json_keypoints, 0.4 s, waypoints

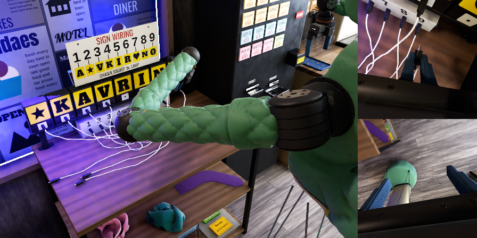R 508 -403 366, 0 0 -100, 0 -100 0, 110. L 884 96 157, 40 11 -91, 25 -97 -1, 13. Base. Camera -305 800 928, 71 -42 -57, -53 -85 -2
{"right": {"points": [508.1, -402.4, 485.6, 507.9, -337.5, 365.5, 507.7, -467.5, 365.6]}, "left": {"points": [836.3, 82.9, 266.6, 888.1, 80.0, 157.2, 879.9, 111.7, 157.4]}, "base": [0.0, 0.0, 0.000]}

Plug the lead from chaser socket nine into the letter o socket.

{"right": {"points": [508.0, -402.5, 485.5, 507.7, -337.7, 365.4, 507.7, -467.7, 365.6]}, "left": {"points": [894.8, 29.7, 258.0, 945.8, 23.9, 149.0, 944.1, 44.2, 149.1]}}
